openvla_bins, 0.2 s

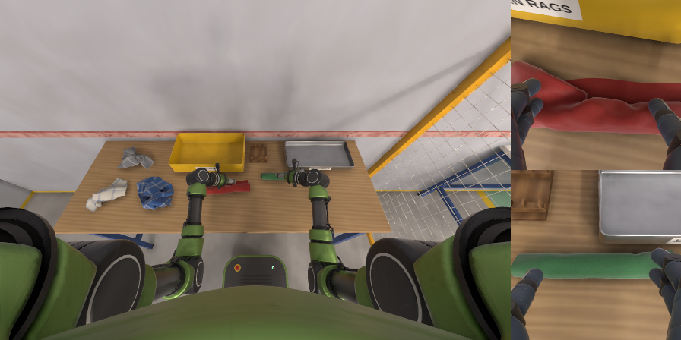R 182 15 910, 1 -14 99, 99 -10 -2, 118, tips 0 -68 146, 12 67 147, -12 67 147. L -182 71 935, -6 18 98, 100 -4 7, 117, tips 0 68 146, 12 -67 147, -12 -66 147. Base. Head 0 58. Camera 881, 0 -53 -85

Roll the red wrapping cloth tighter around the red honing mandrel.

128 128 128 128 128 128 238 128 128 128 128 128 128 128 128 128 128 132 135 128 128 128 237 128 128 128 128 128 128 128 128 128 128 128 128 128 128
